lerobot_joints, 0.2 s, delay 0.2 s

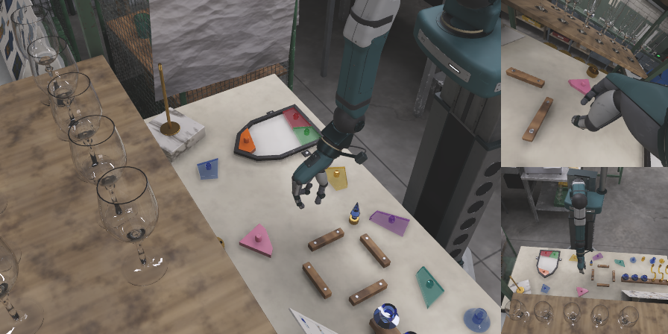R joints -14 62 115 -37 23, 537 146 89, 2 25 -97, 100 -8 0, 16, tips 15 25 124, 15 69 125, 6 44 74. Torso joints 892. Camera 989 911 1151, -24 -64 -73, -93 37 -1
{"j1.pos": -13.9, "j2.pos": 62.4, "j3.pos": 115.3, "j4.pos": -37.0, "j5.pos": 23.2, "grip.pos": 17, "thumb_x.pos": 14.9, "thumb_y.pos": 25.1, "thumb_z.pos": 124.3, "index_x.pos": 15.4, "index_y.pos": 68.8, "index_z.pos": 125.2, "middle_x.pos": 6.4, "middle_y.pos": 43.8, "middle_z.pos": 74.2, "t1.pos": 891.9}

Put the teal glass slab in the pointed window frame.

{"j1.pos": -28.4, "j2.pos": 64.4, "j3.pos": 117.4, "j4.pos": -44.0, "j5.pos": 33.5, "grip.pos": 17, "thumb_x.pos": 15.2, "thumb_y.pos": 25.2, "thumb_z.pos": 124.3, "index_x.pos": 15.4, "index_y.pos": 67.8, "index_z.pos": 125.2, "middle_x.pos": 6.4, "middle_y.pos": 43.9, "middle_z.pos": 74.5, "t1.pos": 891.9}
